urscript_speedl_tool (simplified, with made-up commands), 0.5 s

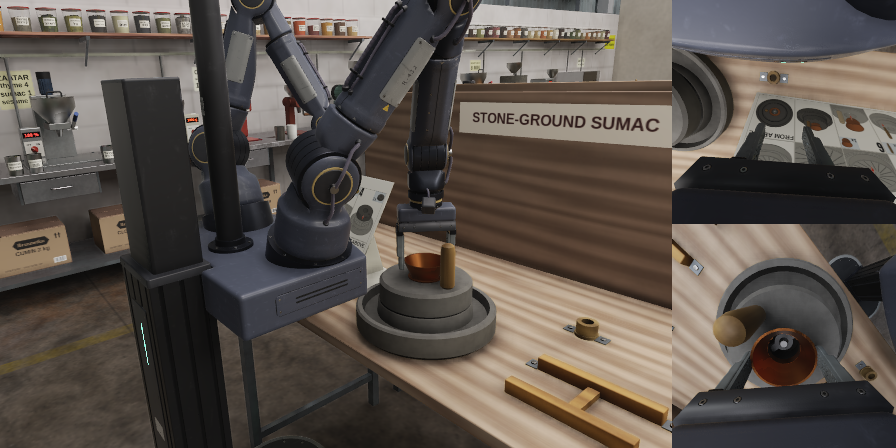R 167 375 940, 0 100 0, -100 0 3, 86. L -25 330 1159, 0 100 0, -62 0 79, 52. Base. Camera 521, -1 29 96, 100 4 0

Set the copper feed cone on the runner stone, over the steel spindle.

right: speedl(in_tool([0.000, 0.000, 0.000, 0.00, 0.00, 0.00]), a=5)
right: rq_move(0)
left: speedl(in_tool([0.000, 0.000, 0.000, 0.00, 0.00, 0.00]), a=5)
left: rq_move(134)
set_base([0.000, 0.000, 0.000])
